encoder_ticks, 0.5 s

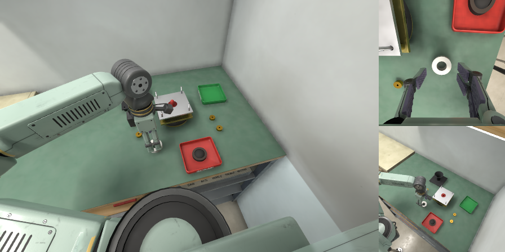R joints -75 103 77 135 72 89 26, 553 28 66, 0 0 -100, -100 -4 0, 68. Torso joints 597. Base. Head -15 52. Camera 229 -20 519, 60 -16 -79, -26 -96 0
1197,3222,2929,3581,2865,3065,2346,68,597,0,0,2048,1875,2638

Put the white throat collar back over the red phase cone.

1202,3197,2999,3599,2933,3031,2330,44,597,0,0,2048,1875,2638
